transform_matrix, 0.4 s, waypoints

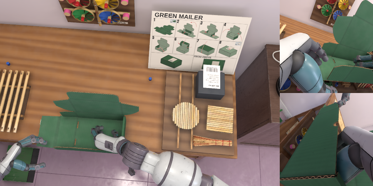R 700 146 847, 59 8 -80, 5 99 13, 35, tips 21 30 153, 30 86 154, 6 86 154. L 594 412 891, 11 -84 -52, -99 -5 -13, 72, tips 21 -12 153, 30 -104 155, 6 -104 155. Base. Camera 461 -13 2100, 32 1 -95, 2 -100 0
right matrix: -0.807 0.051 0.589 0.700 0.119 0.990 0.078 0.146 -0.579 0.133 -0.804 0.847; gripper: 0.035; thumb: 0.021 0.030 0.153; index: 0.030 0.086 0.154; middle: 0.006 0.086 0.154
left matrix: -0.087 -0.990 0.112 0.594 -0.535 -0.048 -0.844 0.412 0.841 -0.133 -0.525 0.891; gripper: 0.072; thumb: 0.021 -0.012 0.153; index: 0.030 -0.104 0.155; middle: 0.006 -0.104 0.155
base: 0.000 0.000 0.000

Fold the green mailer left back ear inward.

right matrix: -0.806 0.049 0.590 0.700 0.119 0.990 0.080 0.145 -0.580 0.134 -0.803 0.828; thumb: 0.023 0.030 0.153
left matrix: -0.062 -0.996 0.062 0.687 -0.605 -0.012 -0.796 0.419 0.794 -0.086 -0.602 0.889; middle: 0.006 -0.105 0.155
